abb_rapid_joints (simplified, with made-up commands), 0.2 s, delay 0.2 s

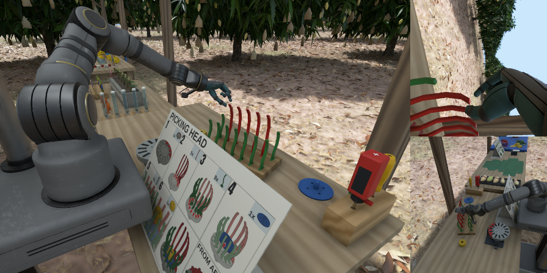R joints -74 57 -50 89 -56 23 78, 590 230 199, 43 -51 -75, 90 28 33, 11, tips 13 22 104, 13 56 105, 5 36 62. Torso joints 592. Base. Camera 101 -457 479, 44 77 -46, 87 -49 0
MoveAbsJ [-74.2,56.7,-50.1,89.3,-56.3,23.1,77.6], v10, fine, tool0;
g_MoveTo 11.5;
Set_thumb [12.9,22.1,104.2];
Set_index [12.8,56.0,105.1];
Set_middle [5.3,36.4,62.2];
Set_torso [591.9];
Set_base [0.0,0.0,0.0];

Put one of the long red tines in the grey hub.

MoveAbsJ [-71.1,62.6,-48.4,83.9,-54.6,24.4,79.3], v150, fine, tool0;
g_MoveTo 3.6;
Set_thumb [12.9,27.4,104.2];
Set_index [13.8,49.8,105.2];
Set_middle [5.2,36.4,62.4];
Set_base [0.2,0.0,0.0];
